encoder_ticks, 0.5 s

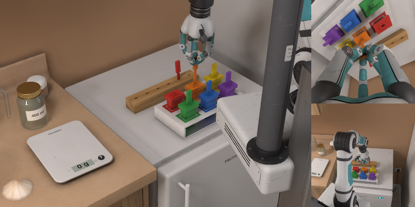R joints -17 19 117 4 43 -10, 501 148 190, 0 5 -100, 91 41 2, 5, tips 0 -9 146, 14 -5 147, 6 9 146, -7 9 146, -14 -5 147. Torso joints 769. Base. Camera -811 638 1001, 79 -22 -57, -27 -96 -1
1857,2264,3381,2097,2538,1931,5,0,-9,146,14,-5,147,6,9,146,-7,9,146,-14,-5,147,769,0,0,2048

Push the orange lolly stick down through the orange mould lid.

1857,2298,3385,2100,2501,1926,0,0,5,137,-8,1,133,-4,-8,133,3,-8,133,9,0,133,769,0,0,2048
